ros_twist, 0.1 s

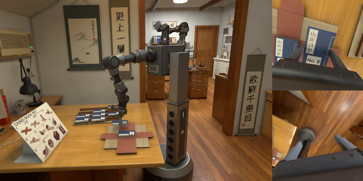R 416 -451 579, 0 0 -100, 0 -100 0, 110. L 71 575 75, 11 13 -99, 75 -66 0, 84. Base. Camera -1046 1444 706, 70 -67 -25, -69 -72 -2

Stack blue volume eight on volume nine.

right_twist: {linear: {x: 0.000, y: 0.000, z: 0.000}, angular: {x: 0.00, y: 0.00, z: 0.00}}
right_gripper: {position: 0.110}
left_twist: {linear: {x: -0.227, y: 0.064, z: -0.021}, angular: {x: 0.00, y: 0.00, z: 0.00}}
left_gripper: {position: 0.081}
cmd_vel: {linear: {x: 0.000, y: 0.000}, angular: {z: 0.00}}
